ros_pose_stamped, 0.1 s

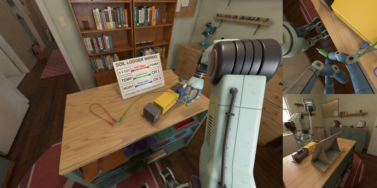R 304 -308 954, -15 35 -92, 36 -85 -38, 13, tips 0 29 102, 8 1 143, -7 1 144. Base. Camera 54 168 1413, 65 -38 -66, -51 -86 0
pose: {position: {x: 0.3035, y: -0.3083, z: 0.9540}, orientation: {x: -0.962, y: -0.193, z: 0.041, w: 0.190}}
gripper: {position: 0.0131}
thumb: {thumb_x: 0.0000, thumb_y: 0.0287, thumb_z: 0.1017}
index: {index_x: 0.0076, index_y: 0.0006, index_z: 0.1433}
middle: {middle_x: -0.0073, middle_y: 0.0013, middle_z: 0.1438}
base: {forward: 0.0000, left: 0.0000, turn_left: 0.000}

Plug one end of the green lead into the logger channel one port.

pose: {position: {x: 0.2943, y: -0.3111, z: 0.9444}, orientation: {x: -0.974, y: -0.117, z: 0.027, w: 0.193}}
gripper: {position: 0.0000}
thumb: {thumb_x: 0.0000, thumb_y: 0.0286, thumb_z: 0.1018}
index: {index_x: -0.0024, index_y: 0.0005, index_z: 0.1384}
middle: {middle_x: 0.0026, middle_y: -0.0005, middle_z: 0.1388}
base: {forward: 0.0000, left: 0.0002, turn_left: 0.000}
